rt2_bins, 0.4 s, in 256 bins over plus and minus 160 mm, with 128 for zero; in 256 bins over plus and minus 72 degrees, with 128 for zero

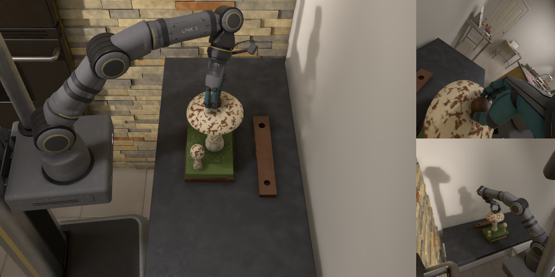R 492 44 247, 0 0 -100, -49 -87 0, 28, tips 12 19 104, 20 59 105, 4 60 105. Base. Camera 383 -779 1134, 7 61 -79, 99 -11 0

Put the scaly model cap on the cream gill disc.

0 128 128 127 128 128 169 155 125 102 138 129 143 132 128 143 133 128 128 128
